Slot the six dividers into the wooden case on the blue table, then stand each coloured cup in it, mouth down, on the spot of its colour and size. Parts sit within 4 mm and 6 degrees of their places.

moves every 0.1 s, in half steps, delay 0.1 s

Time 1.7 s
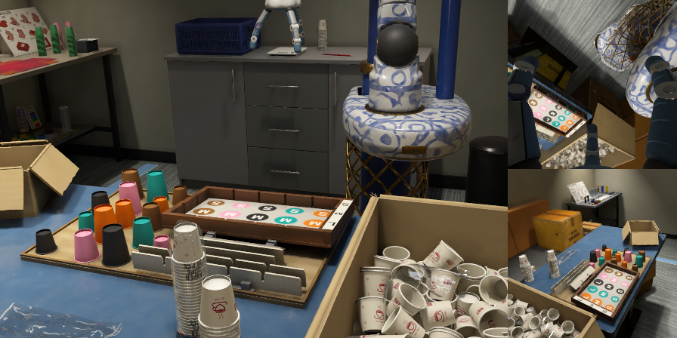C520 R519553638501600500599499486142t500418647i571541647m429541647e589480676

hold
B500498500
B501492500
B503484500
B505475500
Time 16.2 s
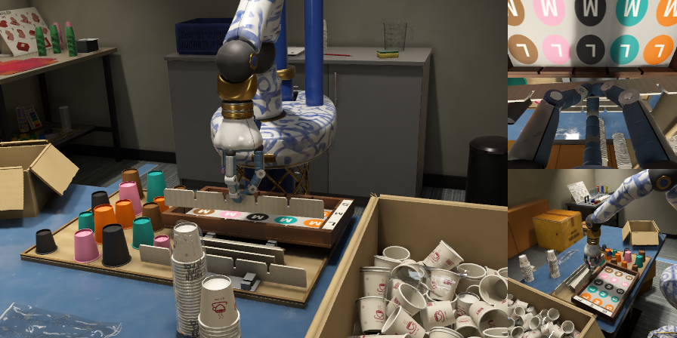C520 R490603511497599490563493423001t500493647i507503646m491506647e514493579

R536502609494500503500
R531510597497500503500
R524518579497502503500
R515524549t500509495m511492493
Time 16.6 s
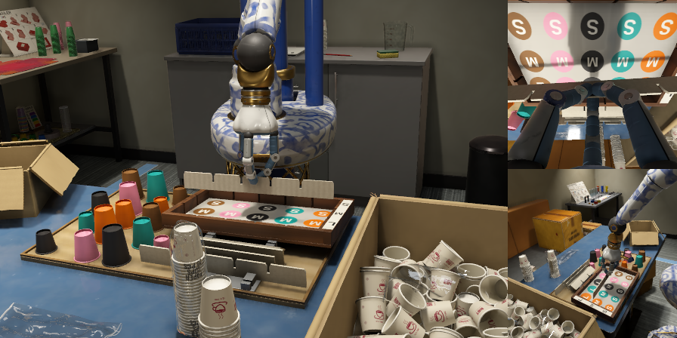C520 R498604533495599484563490423001t500493647i507503646m491506647e516482596

R508522523t500507496i493497496m508493495
R503514506
hold
hold
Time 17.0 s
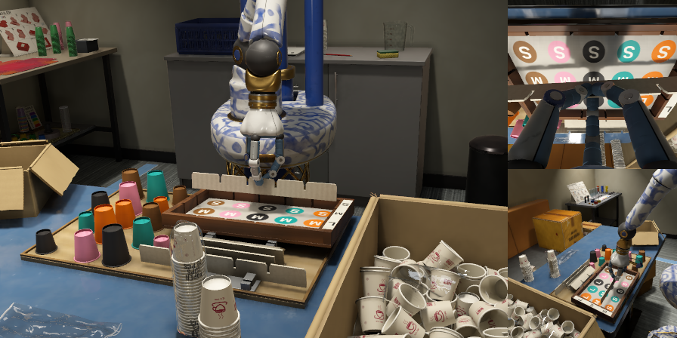C520 R500608540494598483563490423001t500493647i507503646m491506647e516481598

R500506503499504499500
R500512506496506498500
R501514504496506498500
R500514503496506498500
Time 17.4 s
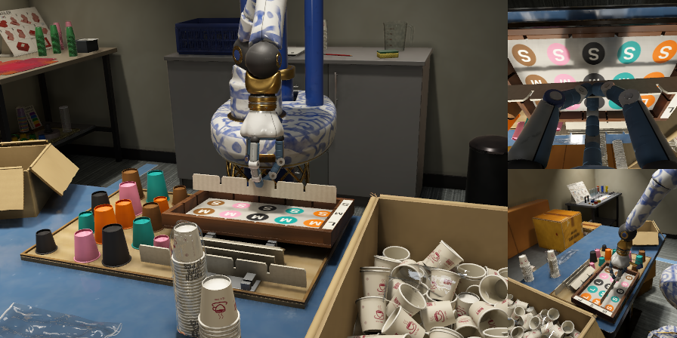C520 R500609541495598482561489421001t500493647i507503646m491506647e516482597

hold
hold
hold
hold
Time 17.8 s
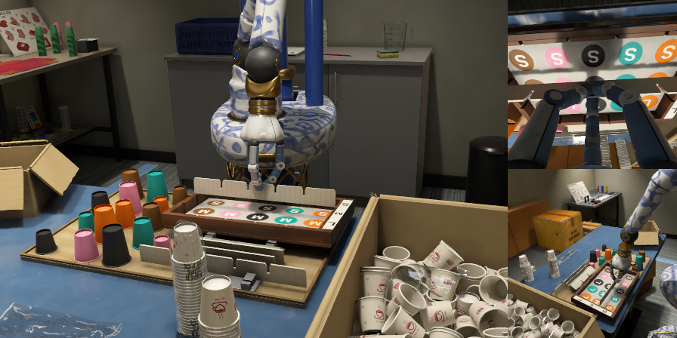C520 R500611541495598481559487420001t500493647i507503646m491506647e515482596

R500500500
R500504500497500500500
R500508500
R500508500
R500508500
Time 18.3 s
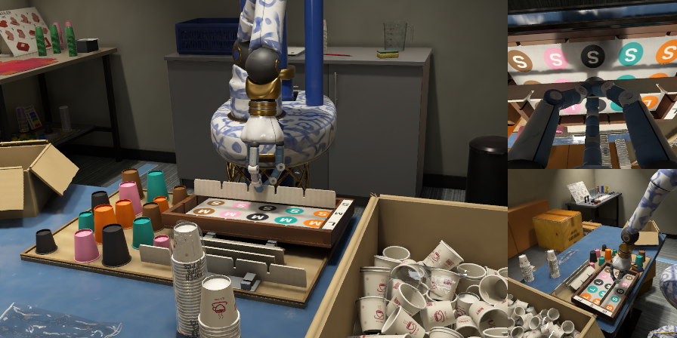C520 R500612541495598479559486420001t500493647i507503646m491506647e515482596

R500510500
R499510499
R500510497
R501508499
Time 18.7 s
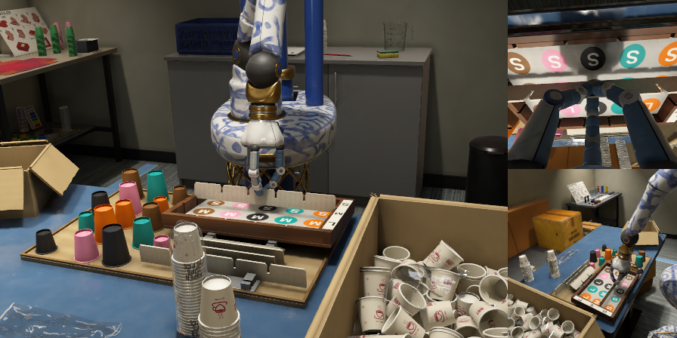C520 R500614541495598479559486420001t500493647i507503646m491506647e514483594

R500508500
R500510500
R499510499
R499510499
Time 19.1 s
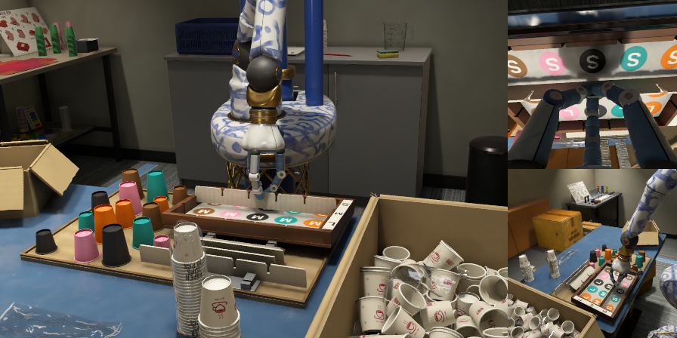C520 R500617541495598479559486420001t500493647i507503646m491506647e514484592

R500510500
R500510500
R499506499
hold
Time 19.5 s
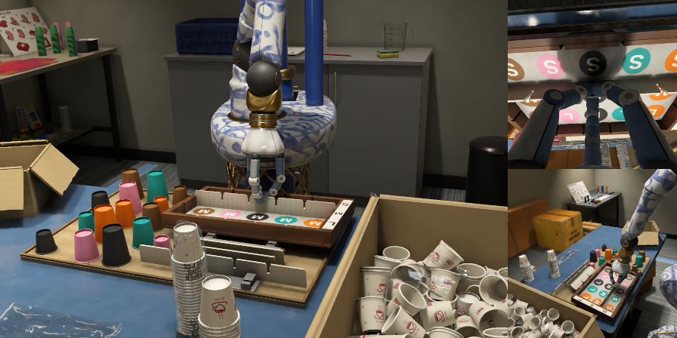C520 R500619540494598479559486420001t500493647i507503646m491506647e513485590

hold
Rt500505497i495498497m506495496
Rt500502499i498499499m502498499
Rt500499500i501500500m499500500
Rt500499500i501501500m499501500
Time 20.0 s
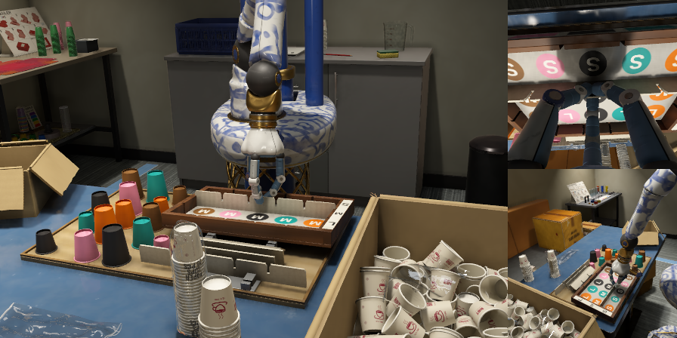C520 R500619540495598479559486420002t500492647i507503646m490506647e513485589

Rt500498500i502501500m499501500
Rt500498500i502502500m498501500
Rt500494500i504503500m496502500
Rm497501499
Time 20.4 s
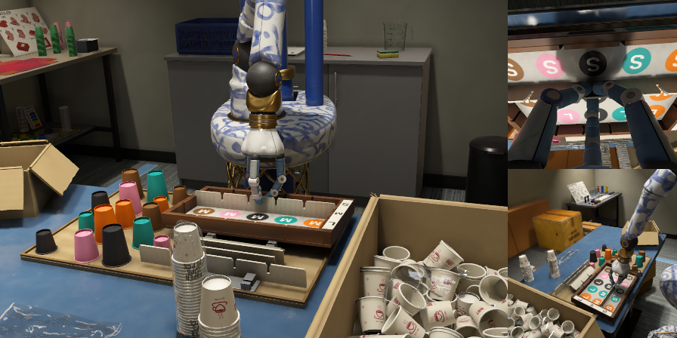C520 R500619540495598479559486420007t500490647i509504646m488507647e513485589

Rt500497500m499500500
Rm501499500
Rm501499500
Ri500501501
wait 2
R501488501t500496500i503502500m497502500
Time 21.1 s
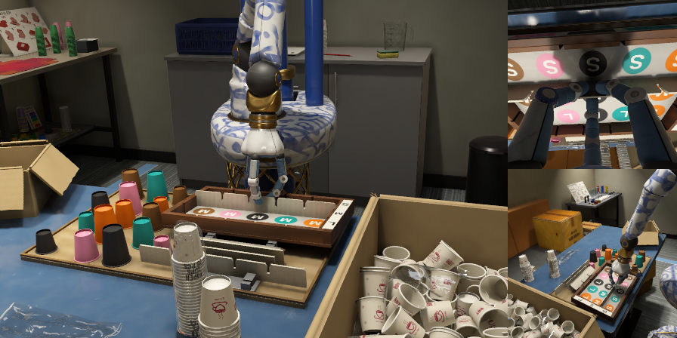C520 R500619540495598479559486420013t500486647i512507647m487507647e513485589

R500474500
R492460480503500500500
R484456454504500499500e518500508
R476468424509498497500
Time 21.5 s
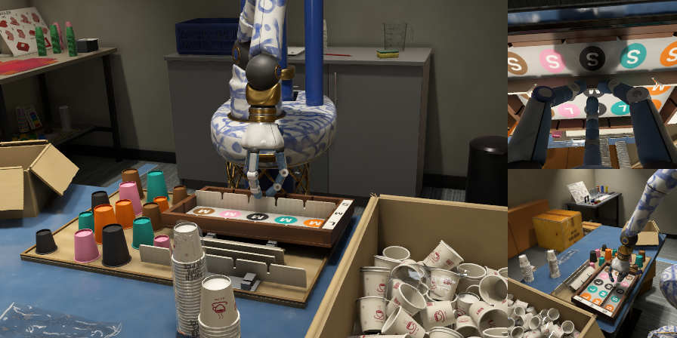C520 R499614539495598480559487420019t500482647i515509647m485509647e514484593

R468482401511498498500
R462496390514498498500
R464504391513496496500
R465508393513496496500
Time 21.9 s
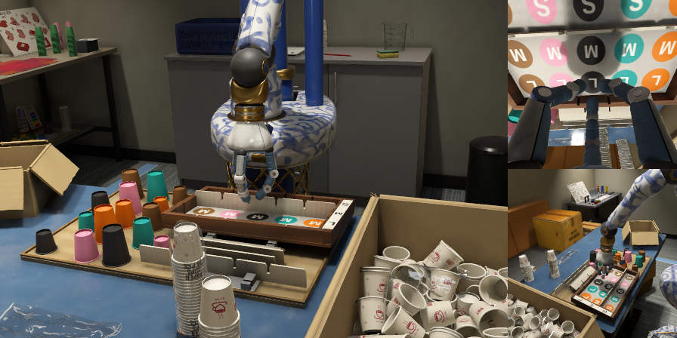C520 R493609520497599488560492420020t500482647i515509647m484509647e516491582

R462506390511496495500e477582417
R465508387511496495500
R467508391510496496500
R469512400509498497500
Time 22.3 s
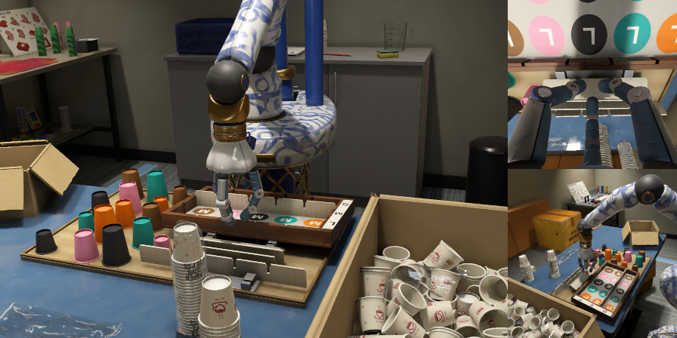C520 R486611498500600499562499421020t500482647i515509647m484509647e511508565

R472514414506498497500
R482516440
R490516466499500499500
R498508486
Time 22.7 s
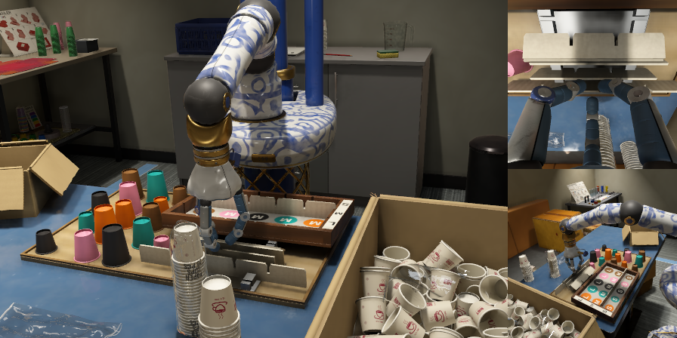C520 R480614480501600505563503422020t500482647i515509647m484509647e501530553

hold
hold
hold
R499506499
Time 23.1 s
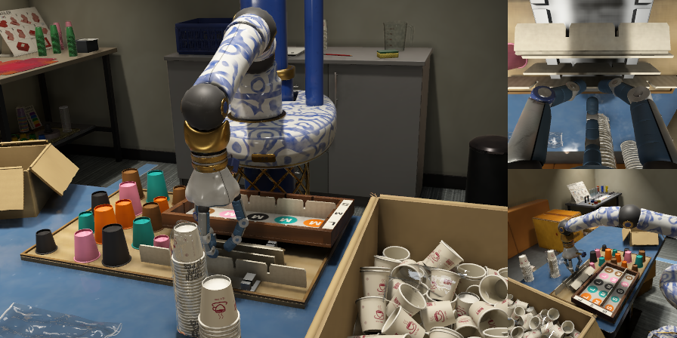C520 R480615479502600504563502422020t500482647i515509647m484509647e499533552

R500512500
R500518500
R500520500
R499518501
